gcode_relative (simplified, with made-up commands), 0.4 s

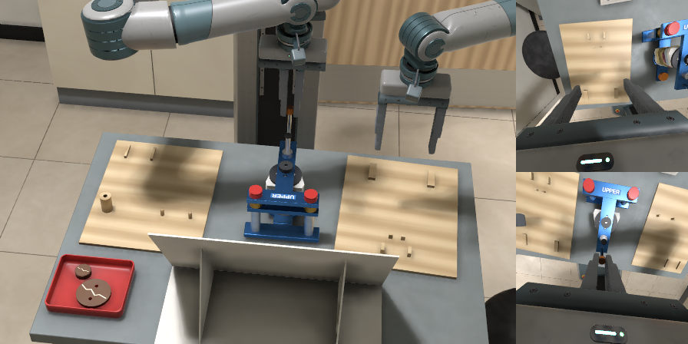R 475 -41 219, -1 0 -100, -17 -98 0, 14. L 570 181 193, 0 0 -100, -18 -98 0, 96. Base. Camera 1819 -236 1342, -72 7 -69, 8 100 1

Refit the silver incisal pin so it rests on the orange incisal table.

T1 G91 G1 X-0.2 Y0.4 Z-14.1 A0.0 B0.0 C0.0 S0.0
